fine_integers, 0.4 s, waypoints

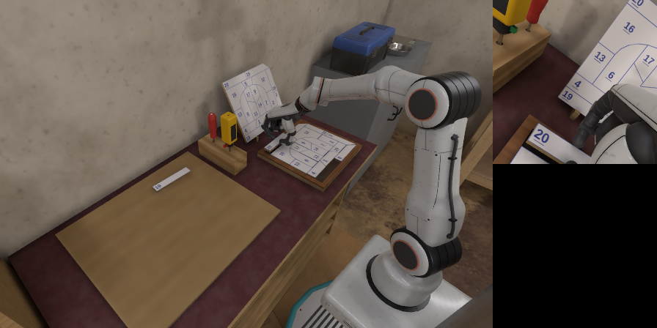R 666 -137 38, -1 2 -100, 99 12 -1, 11, tips 25 43 155, 25 87 157, 9 63 89, -15 61 79, -31 60 72. Base. Camera 80 575 744, 54 -50 -67, -68 -74 1
66580,-13728,3786,-20603,-23357,-127,1104,2453,4275,15512,2529,8668,15661,925,6349,8924,-1453,6059,7936,-3135,5991,7192,0,0,0

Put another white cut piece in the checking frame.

66640,-13568,3248,-20787,-23189,127,0,2567,5588,14970,2749,7397,15056,927,6292,8955,-1448,6071,7947,-3049,5935,7223,3,3,2
